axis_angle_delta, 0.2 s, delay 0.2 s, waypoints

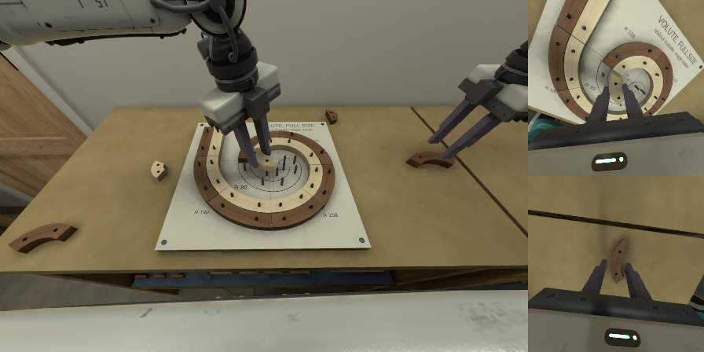R 459 -468 53, 0 0 -100, -100 5 0, 44. L 420 -1 77, 2 -17 -99, 69 -72 13, 31. Base. Head -2 53. Camera 144 -3 366, 60 -2 -80, -4 -100 0

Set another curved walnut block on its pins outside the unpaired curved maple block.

right position: 0.1 0.2 -0.8; rotation: 0.37 0.58 0.73 0.3
left position: 0.1 -0.1 -0.2; rotation: 0.25 0.23 -0.94 2.1; gripper: 1.9
base: 0.0 0.0 0.0
head: -0.6 -0.4
